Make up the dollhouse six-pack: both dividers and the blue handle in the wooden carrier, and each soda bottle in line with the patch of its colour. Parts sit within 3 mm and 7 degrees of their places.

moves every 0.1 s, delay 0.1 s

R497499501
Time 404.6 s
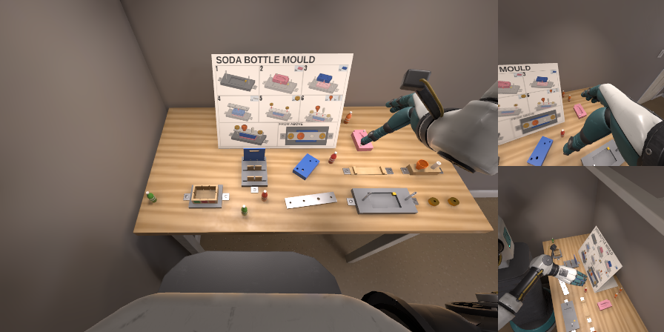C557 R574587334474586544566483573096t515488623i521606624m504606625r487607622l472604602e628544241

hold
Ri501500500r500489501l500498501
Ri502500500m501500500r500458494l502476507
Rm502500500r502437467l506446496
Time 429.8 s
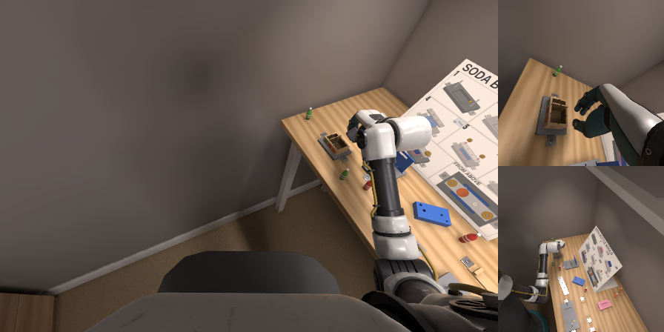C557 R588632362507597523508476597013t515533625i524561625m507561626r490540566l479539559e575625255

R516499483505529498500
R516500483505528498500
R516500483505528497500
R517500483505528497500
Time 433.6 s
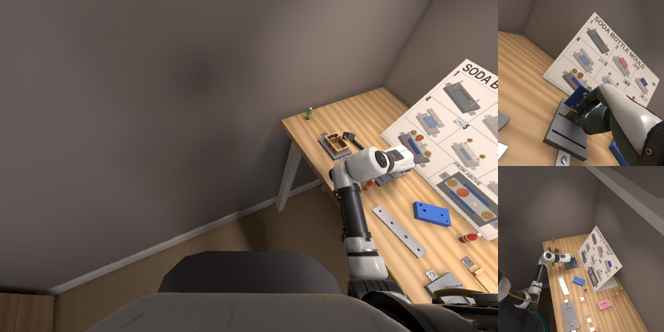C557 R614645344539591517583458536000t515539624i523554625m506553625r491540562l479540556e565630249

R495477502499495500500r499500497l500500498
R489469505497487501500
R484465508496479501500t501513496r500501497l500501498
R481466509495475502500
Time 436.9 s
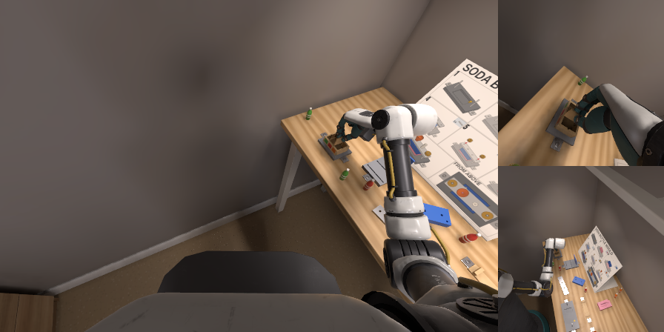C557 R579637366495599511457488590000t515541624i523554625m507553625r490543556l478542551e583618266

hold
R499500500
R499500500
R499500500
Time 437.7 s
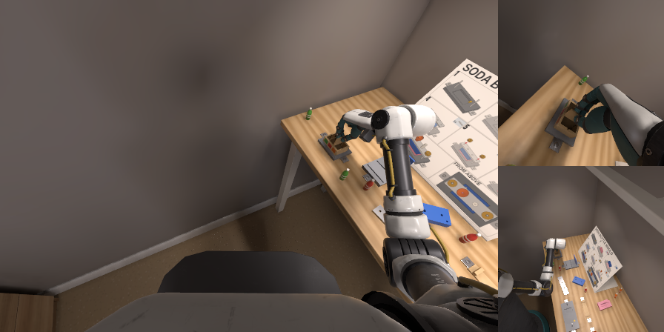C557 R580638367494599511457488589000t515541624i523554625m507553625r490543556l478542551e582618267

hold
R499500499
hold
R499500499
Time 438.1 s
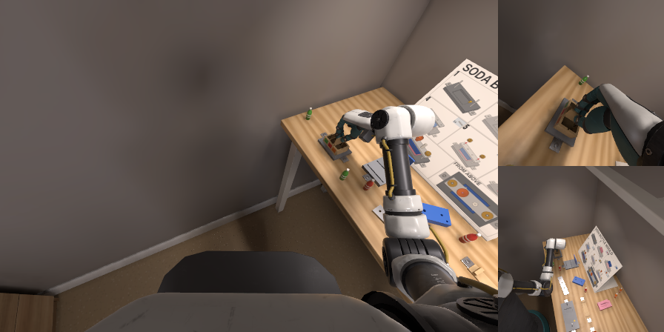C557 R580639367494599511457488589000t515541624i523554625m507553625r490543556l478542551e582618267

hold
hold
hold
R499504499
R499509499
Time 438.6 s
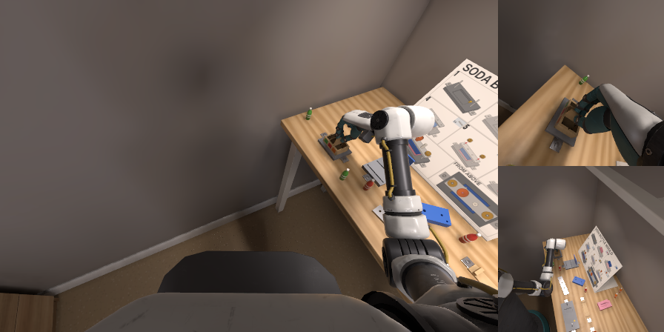C557 R580639367494599511457488589000t515541624i523554625m507553625r490543556l478542551e582618267

R499512499
R499510499
R499506499
R499502499
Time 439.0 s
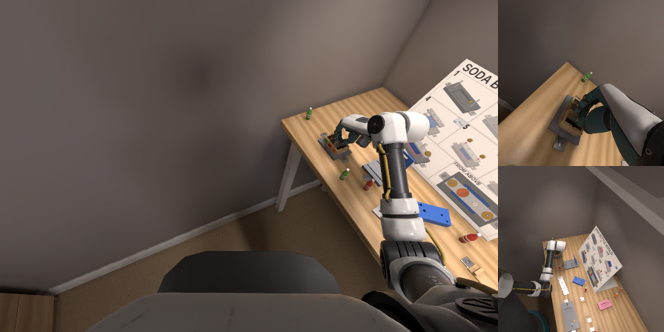C557 R580643367494599511457488589000t515540624i523554625m507553625r490543556l478542551e581619266

R499501499
hold
hold
Rt499506498i500497499m499497499
Rt500501500i500499500m500501500
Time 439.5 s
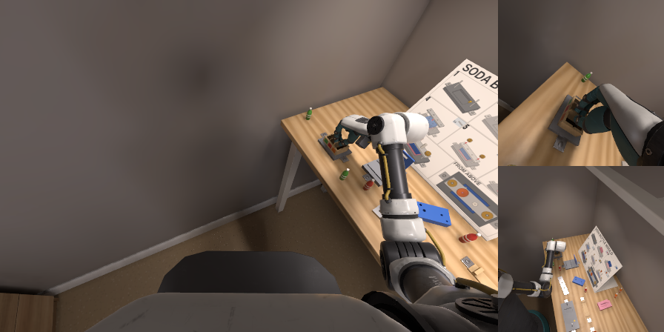C557 R580643367494599511457487589000t515540624i524554625m507553625r490543556l478542551e581619266

R499500498t500498500i500502500m500502500
R500499498t500496500i500504500m500504500
Rt500494500i500506500m500508500r500499502l500499502
Ri500506500m500508500r500498506l500499504
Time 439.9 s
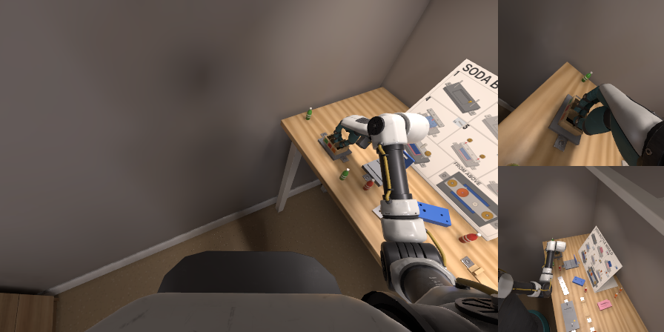C557 R580643367494599511457488589006t515536624i524558625m507556624r490542556l478541552e581619265

Ri500503500m500508501r500499505l500499503
Rt500497500m500508502l501498503
Ri500499500m499507502r500500502l501499503
Rt499497500r500500502l501499504
R499497500t499496501m500507503r500500502l500500503
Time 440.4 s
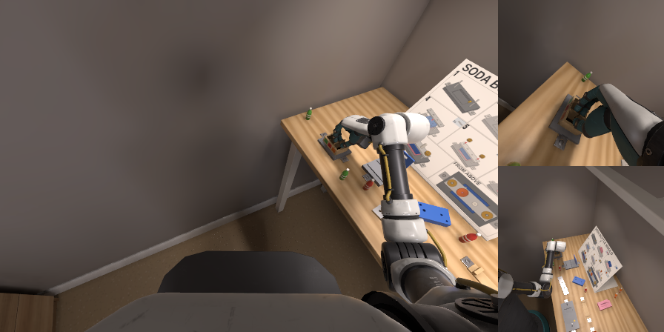C557 R580643367494599511457488589011t515534624i524561625m506560624r490541562l478539557e581619265

R499486500r500500502
R502472499500503500500t500496501i500501500m500507503r500500502
R509460495500513500500t500499500m500502501r500500502l501500501
R518456490500523500500t500501500m500497499
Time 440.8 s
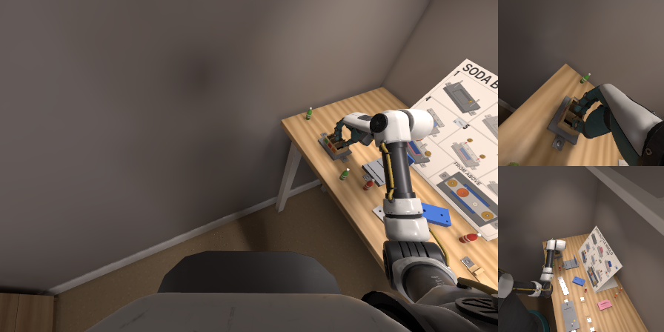C557 R581637366495599511460488591018t515531625i524561625m506567627r490541565l478539559e584617265

R522461488500529500500m500495499r500499501
R524471487500530500500
R523484488499530500500
R524492488499531500500
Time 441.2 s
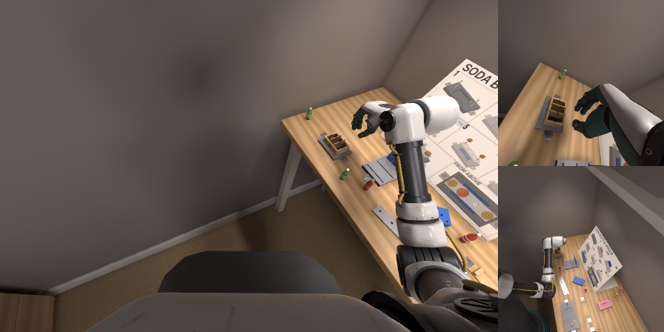C557 R588624363498599512491488599015t515532625i524562625m506562626r490540566l479539560e588616263

R523498489499530500500
R523499488500530499500
R524499488500531499500
R524499488499531500500
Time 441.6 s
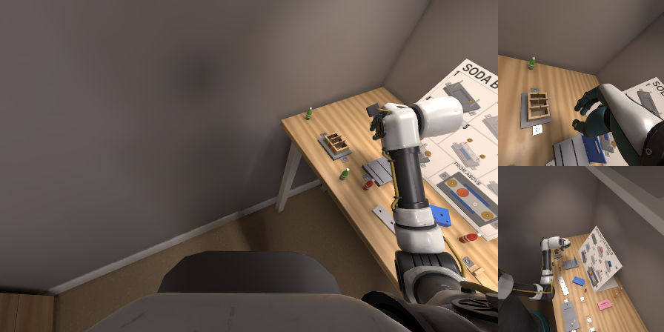C557 R599623358503599511532488594015t515532625i524562625m506562626r490540566l479539560e586618260

R524499489499530500500
R524499489499530499500
R524499489499531499500
R523500488499530500500
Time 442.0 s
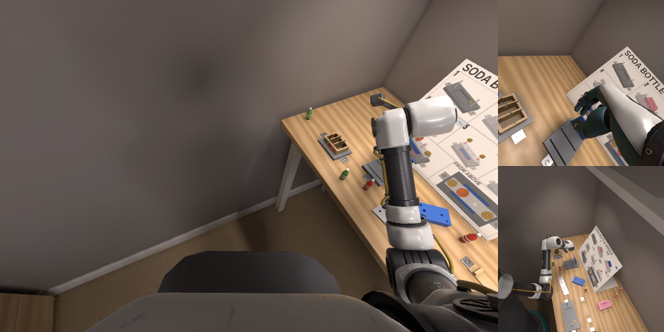C557 R610623353508599508571489569015t515532625i524562625m506562626r490540566l479539560e582619264

R524504489499527500500
R524509489499522500500
R519511492500513499500
R512509495500505499500
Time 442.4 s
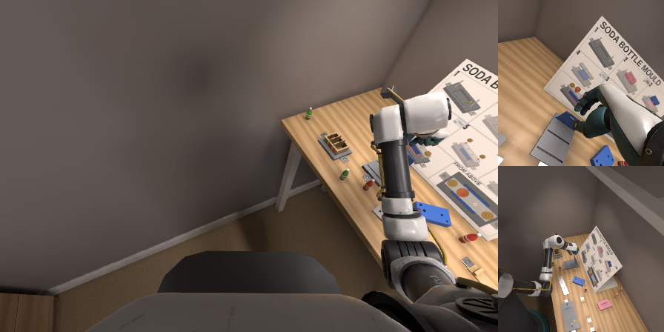C557 R620625348509599504591490541015t515532625i524562625m506562626r490540566l479539560e582618265

R505506497
hold
R498499499500500500500
R498498500
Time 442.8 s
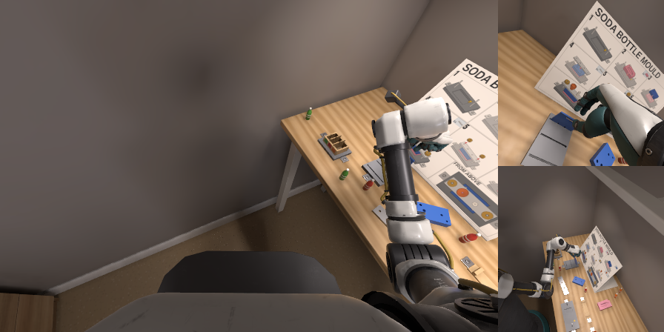C557 R622628348510599504591489539015t515532625i524562625m506562626r490540566l479539560e583618264

hold
hold
R499500499
R500507499
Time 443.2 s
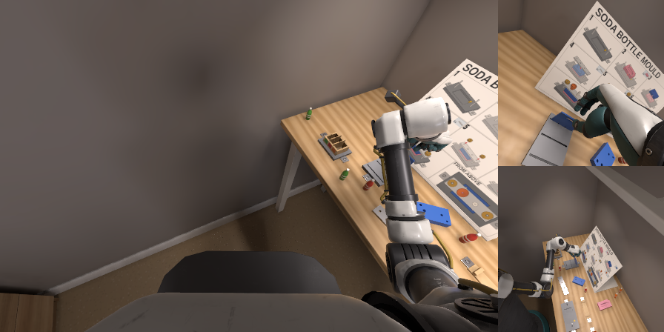C557 R622628348510599504591489539015t515532625i524562625m506562626r490540566l479539560e583618264

R500516499
R500520499
R499519499
R499515500
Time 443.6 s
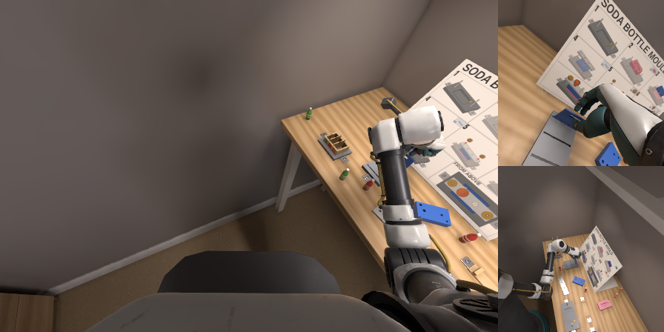C557 R622634348510599504591489539015t515532625i524562625m506562626r490540566l479539560e582619262

R499512500
hold
R499501499
hold
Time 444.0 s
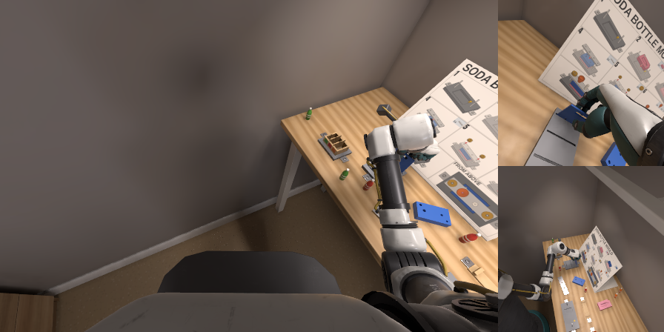C557 R622639348510599504591489539015t515532625i524562625m506562626r490540566l479539560e581621261

Rt500506500i500495500m500494500
hold
Rt500506500i500495500m500494500
Rt500506500i500495500m500494500
Rt500506500i500495500m500495500
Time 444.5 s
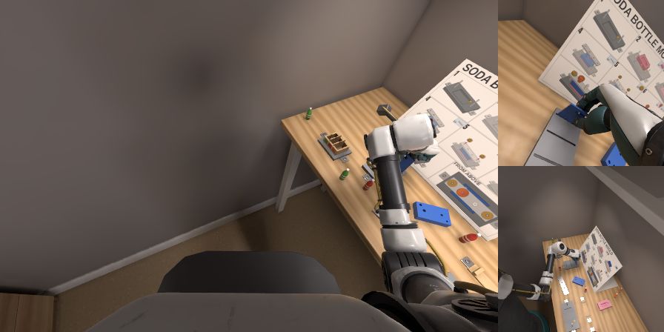C557 R622639348510599504591489539002t515539625i524555626m506555626r490540566l479539560e581621261

Rt500503499i500498500m500498499
Rt501509496i499498498m500496497r500500499l500500499
Rt502514495i498495498m500494496r500500497l500500497
Rt502516494i498494497m500493496l501500497
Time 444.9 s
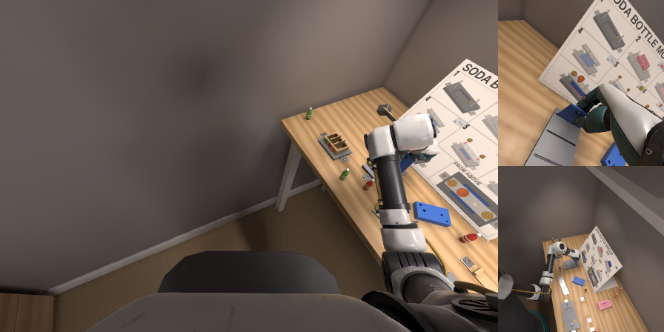C557 R623639348510599504591489539000t515540625i524554625m506554626r490540565l479539559e581621261

Rr500500497l501501497
R498494500i499493497m499492496r500500497l501501497
R498486500r500500497
R493474503
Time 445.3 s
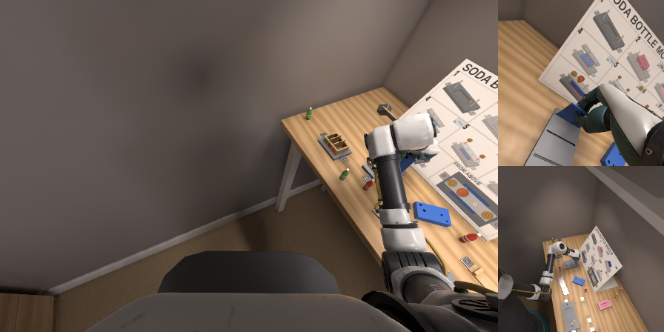C557 R622637348510599504591489539000t515541624i524554625m507554626r490540561l479540555e581620261

R483462507i498494498r500501497l500500498
R469462513
R456471519
R448485524500499500500i499493497r500501498l500501498
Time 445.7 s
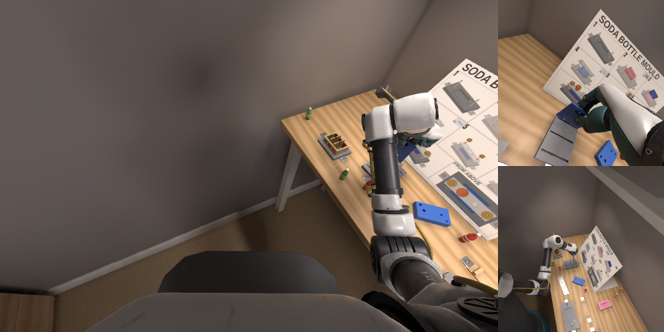C557 R612624352510599505591489539000t515541624i523555625m507554626r490541558l479540553e572619272

R444493526
R444497526
R444498525500499499500r500501499l500501499
R447500524
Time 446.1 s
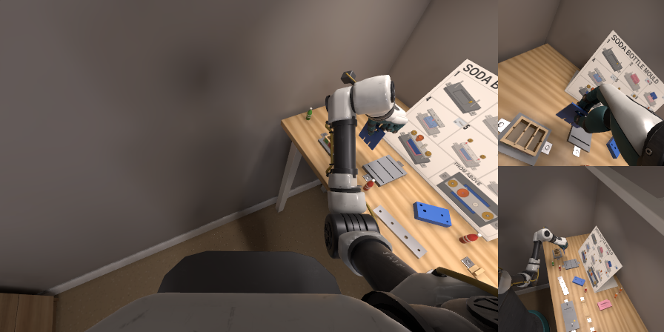C557 R594623362510599504591489540000t515541624i524554625m507554626r490541557l478541551e555619281

R453503522
R467507515500499500500
R487510506
R500509500
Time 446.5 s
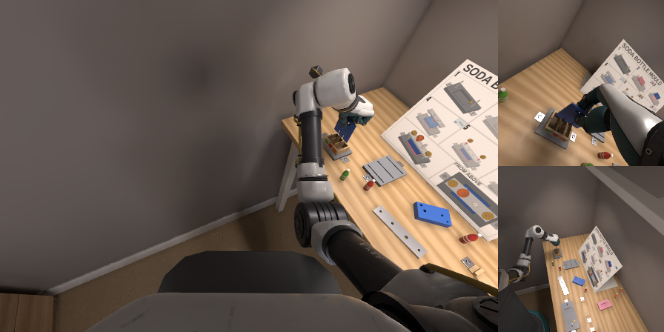C557 R578625369511599504590488542000t515541624i524554625m507554626r490542556l478542551e539615286

hold
hold
R499499499
hold
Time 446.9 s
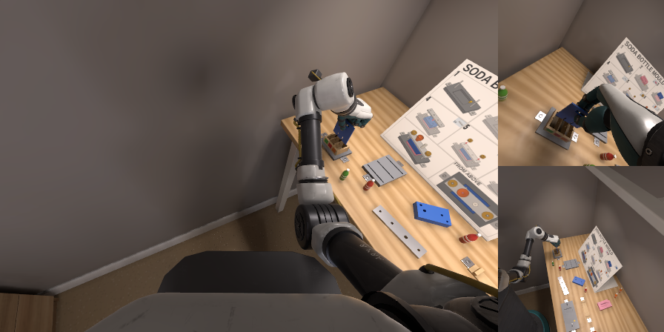C557 R578627370511599504590488542000t515541624i524554625m507554626r490542556l478542551e539616285

hold
hold
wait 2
R499498499499501501500
R499499499498501502500
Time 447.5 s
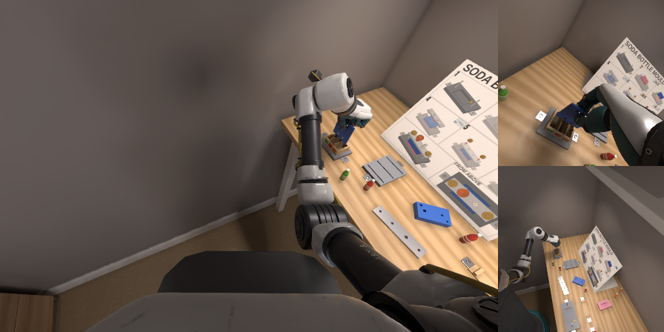C557 R579628369511599504590489542000t515541624i524554625m507554626r490542556l478542551e539616285

R499500499498501502500
R499501499
R499501499
R499501499
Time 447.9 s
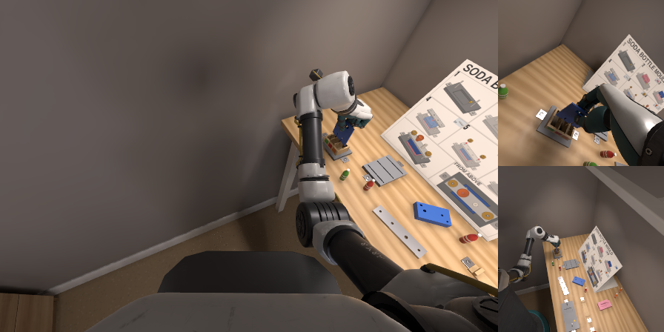C557 R578628369508600502591492541000t515541624i524554625m507554626r490542556l478542551e540615286

R499501499
R499501499i499494498m499491495r499501500
R499502499
R499502499
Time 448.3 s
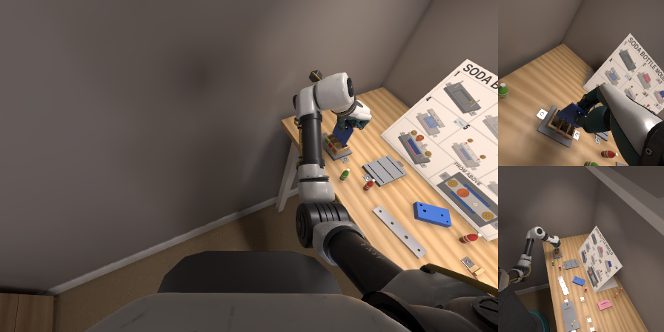C557 R578629369508600502591492541000t515541624i524554625m507554625r490542556l478542551e540615286

R499501499
hold
hold
R499499499
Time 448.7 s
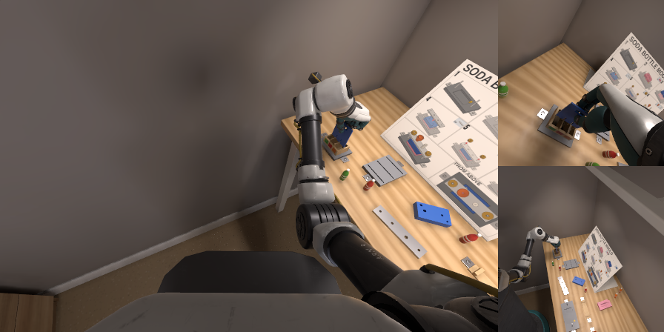C557 R578631369508600502591491541000t515541624i524554625m507553625r490543556l478542551e540616285

hold
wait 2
R499498498501499501500
R499499498502498501500
R499499498502498501500
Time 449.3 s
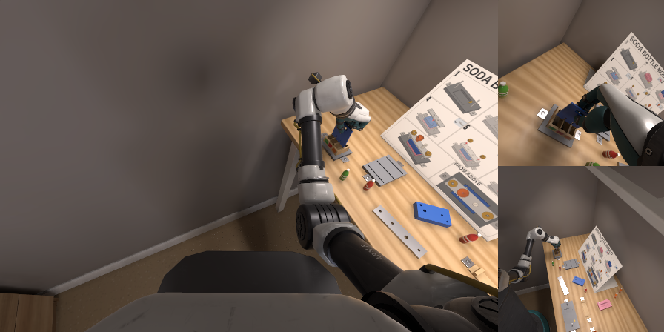C557 R579631369508600503591492541000t515541624i524554625m507553625r490543556l478542551e540616284

hold
R499499499
R499500499
hold
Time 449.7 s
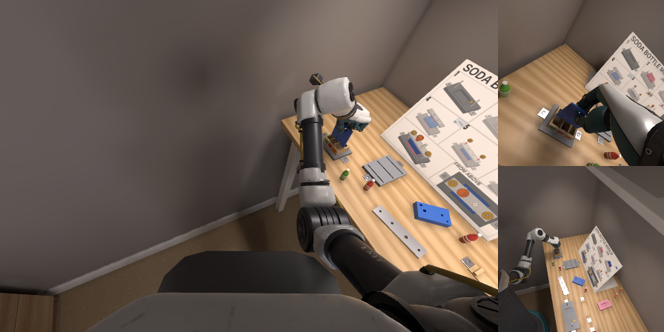C557 R578631369507600504590492543000t515541624i524554625m507553625r490543556l478542551e540617284

R500500499
R500501499
R499501499
hold
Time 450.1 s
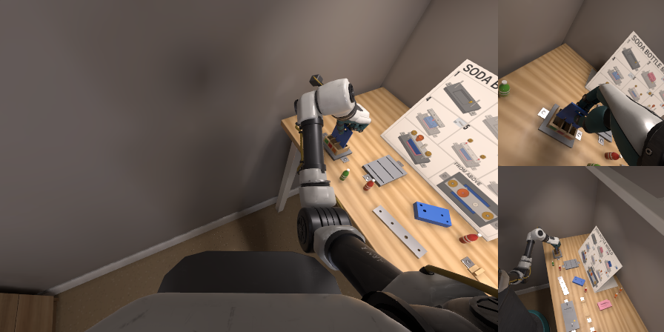C557 R579632369507600504590492543000t515541624i524554625m507553625r490543556l478542551e541617284

hold
hold
R499501499
R499504499
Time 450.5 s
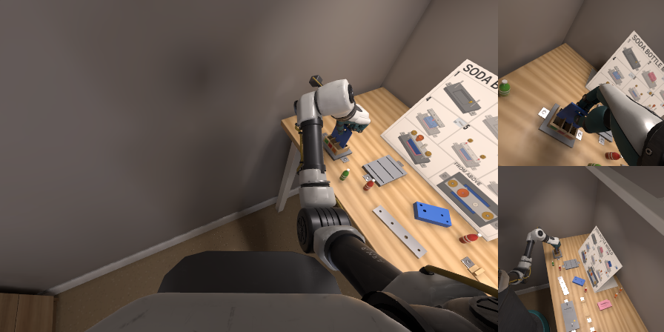C557 R579633369507600504590492543000t515541624i524554625m507553625r490543556l478542551e541617283

R499504499
R499503499
hold
hold
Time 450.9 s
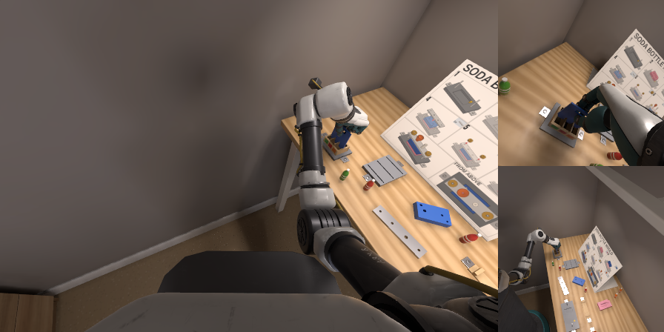C557 R579635369507600504590492543000t515541624i524554625m507553625r490543556l478542551e541618283

hold
R499503499
R499508499
R499508499
R499504499m499492497
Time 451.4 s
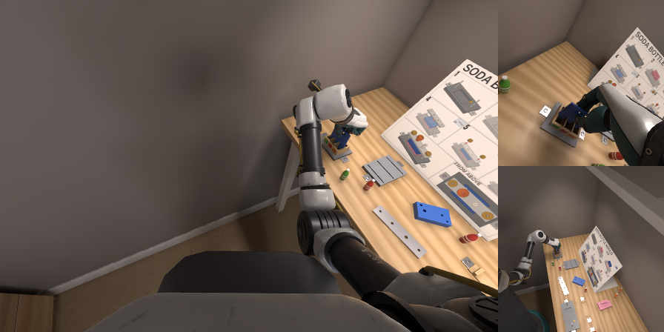C557 R579637369507600504590492543000t515541624i524554625m507553625r490543556l478542551e541618282

hold
hold
hold
R499497499t501511496i499496498m499494496
Rt500504499i499498500m500498499
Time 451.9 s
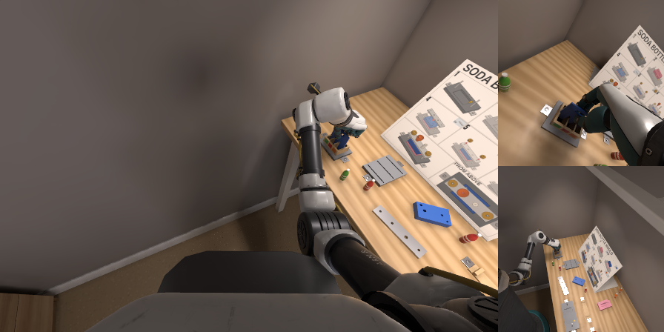C557 R579638369507600504590492543000t515541624i524554625m506553626r490543556l478542551e541618282

R499496499t500499500i500501500m500501500
Rt500497500i500503500m500503500
Rt500495500i500505500m500505500
Rt500493500i500507500m500507500r500498503l500498504
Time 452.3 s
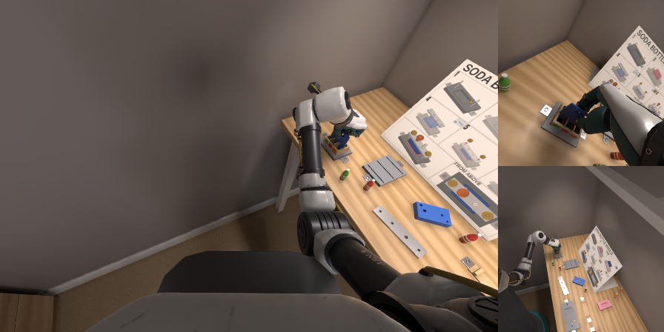C557 R579638369507600504590492543003t515538625i524557625m506556626r490543556l478542551e541618282

Rt500495500i500503500m500505500r500498507l500499503
Rm500502500r500500505l501498505
Rr500500502l501500503
R499492499t500497500i499503500m500502500r500500502l500500503
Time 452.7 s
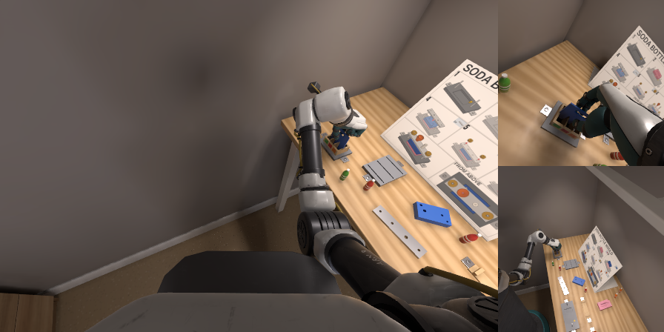C557 R579637369507600504590492543014t515533625i524561625m506562626r490541562l478540556e541618282

R499482499l500500502
R499473499r500500502
R499468499r500500502l501500501
R499472499l501500501
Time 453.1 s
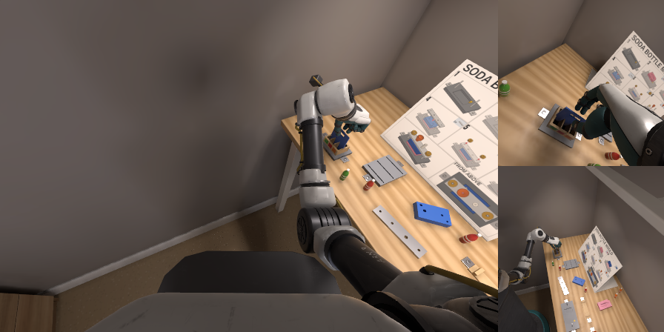C557 R579629369507600504590492543019t515530625i523564625m506563626r490541564l478540558e541616285

R499478499
R499488499r500499501l500499501
R499493499
hold
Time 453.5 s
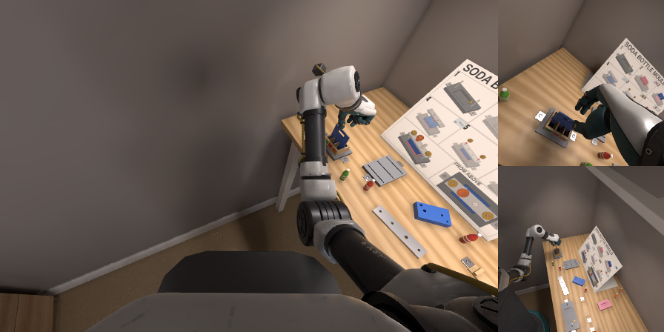C557 R579624369507600504590492543019t515530625i523564625m506564626r490540566l478539559e540615287

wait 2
Rt500499500i500502500m500500499
Rt500490502i500512503m499492493
Rt500476502i498526502m499481476
Rt500466499i496533499m500483463
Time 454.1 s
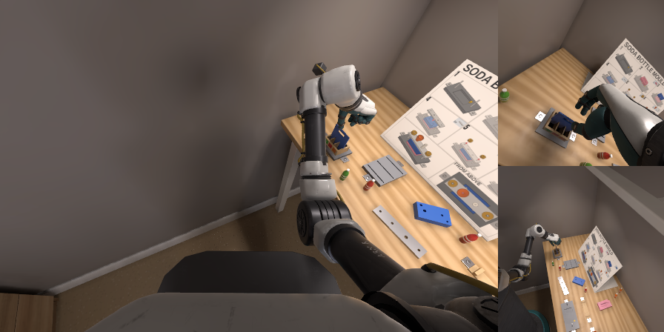C557 R579624369507600504590492543032t515519627i523578628m505552615r490540566l478539559e540615287

Rt501469496i493528495m501492463
Ri494515496m501498478
Rt500492498m500498491
Rm500500495
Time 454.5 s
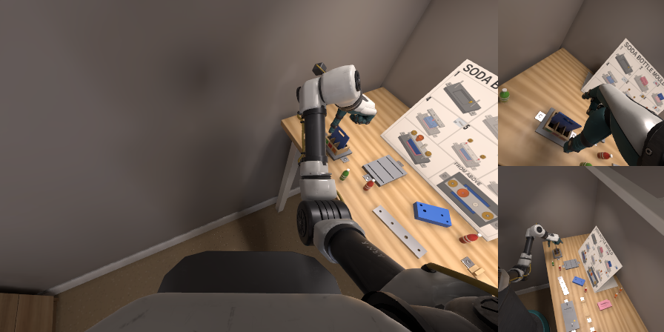C557 R579624369507600504590492543070t515489623i516604624m506543578r490540566l478539559e540615287

hold
R500498499t500508501i499496501
R507498497501498500500t500517502i499489502
R517498494501497501500t500516501i500488501
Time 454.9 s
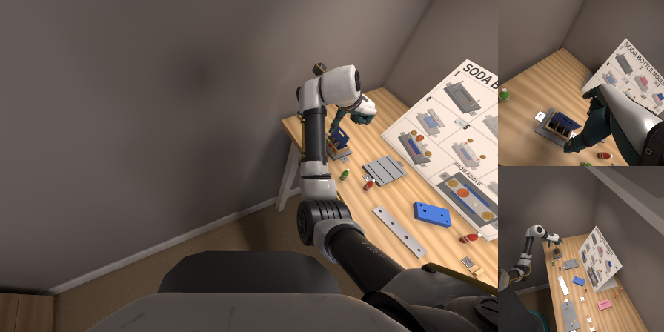C557 R579624369507600504590492543065t515493624i515602625m506544575r490540566l478539559e541615287

R529498490502495502500t500513500i500488500
R536498488502494502500t500511500i500490500
R536498489502493502500t500513500i500489500
R529498491502494501500t500512500i500488500
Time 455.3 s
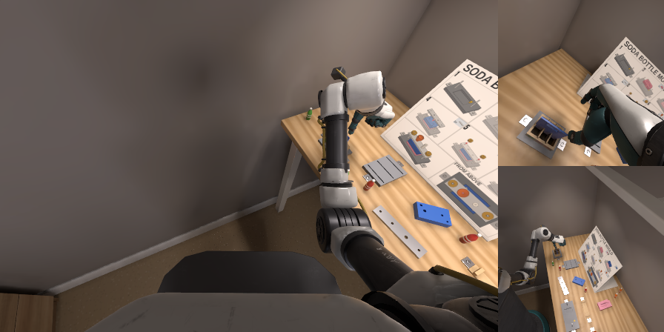C557 R592624365504600507586493550036t515514625i515584626m506544575r490540566l478539559e555618282

R520498493501496501500t500510500i500489500
R512498495500497501500t500508500i500488500
R505498497500499500500t500508500i500487500
Rt500501499i500496499m500500499
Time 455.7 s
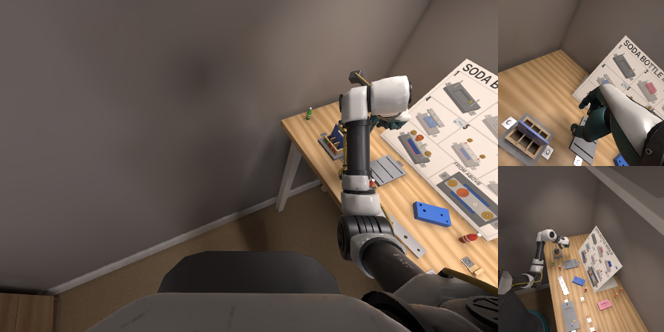C557 R598624364502600508584494554018t515524625i515571626m506544575r490540566l478539559e562618279

R499498499t501507498i501492498m500500498r500500498l501501499
Rt500499500i500498500m500499500r500500501l501500500
Rt500504499i500494499m500500499r501500500
Rt500508498i501491498m500500497r500500497l500500498 B500499499
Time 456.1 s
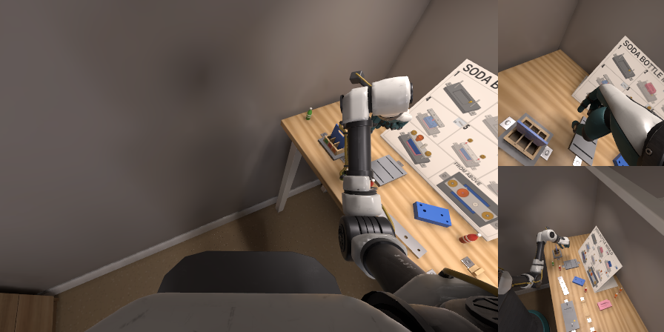C557 R599624364502600508584494554011t515528624i516564625m506543574r490540566l479539559e563618279

Rt501512497i502488496m500500497r500500497l501500497 B496495490
Rt500497501i500503501m500500502r500500501l500500501 B490487475
Rt500499501i500501501m500500502r500500501l500500501 B484479459
Rt500496502i499505502m500500502r500500502l500500502 B480474448
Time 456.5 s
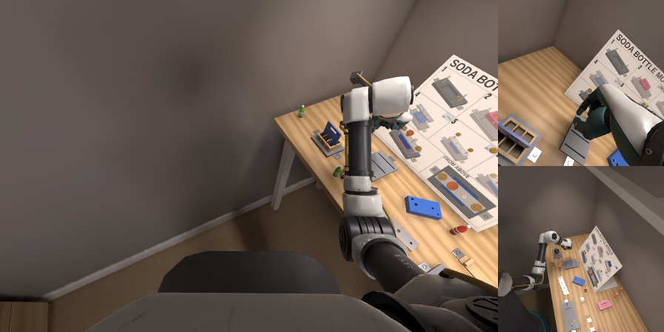C557 R600623363503600508584493553003t516533623i516558624m506543573r490540565l479539559e565618277

Rt500504499i500497499m500500499r500500499l500501499 B478471443
Rt500497501i499506501m500500501r500500501l500500501 B478471443
Rt499497501 B480474449
B484479458
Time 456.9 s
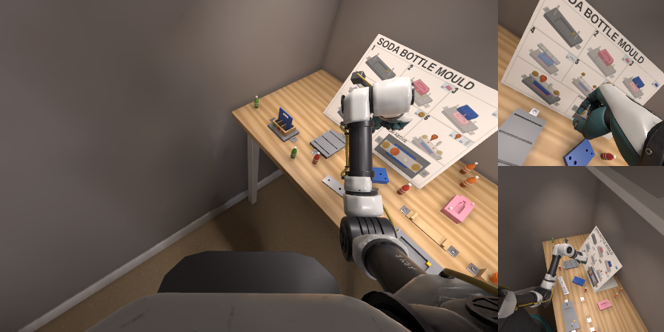C557 R598624364502600508584494553006t515532624i516562625m506543574r490540565l479539559e561618279

B490488474
hold
hold
hold
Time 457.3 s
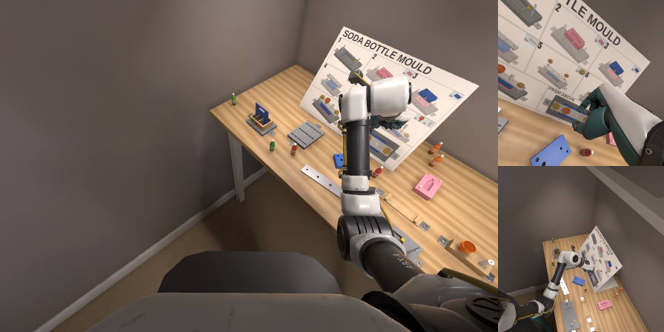C557 R597623364502600509584493553008t515530624i516564625m506543574r490540566l479539560e561619280

hold
hold
hold
hold
